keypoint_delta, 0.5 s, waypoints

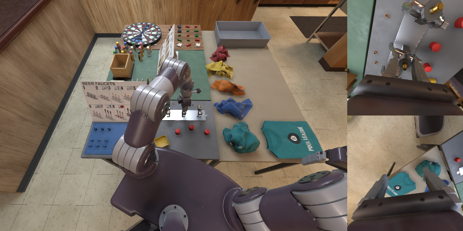R 552 558 96, 0 100 0, -91 0 42, 94. L 71 805 525, 0 100 1, 22 1 -97, 37. Base. Head 25 60. Camera 918, 0 87 50, 100 0 0

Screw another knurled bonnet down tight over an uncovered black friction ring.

R500500500500500500500500500 L500500500522501524477501474 B500500500
